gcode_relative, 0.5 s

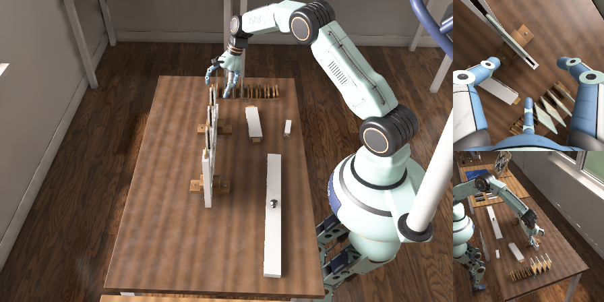R 472 -431 166, 29 18 -94, 27 -96 -11, 103, tips 0 -60 146, 52 30 147, -51 30 146. Base. Camera 414 805 1097, 2 -69 -72, -100 -3 0

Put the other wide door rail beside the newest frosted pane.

G91 G1 X-39.9 Y3.3 Z-22.1 A4.1 B11.1 C-32.3 S103.9
